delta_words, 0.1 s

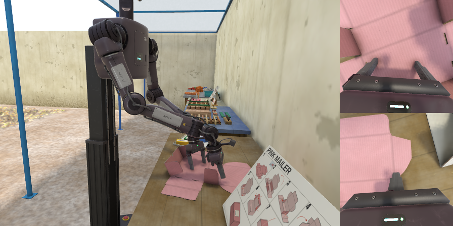R 254 466 905, 32 94 -10, -31 0 -95, 0. L 169 504 1104, 20 96 -19, -69 0 -72, 105. Base. Camera 520, 0 19 98, 100 -2 0

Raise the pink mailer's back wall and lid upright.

R down 1 tipaway 0 L left 4 down 14 away 5 tipaway 1 tipleft 1 open 1 B500500500
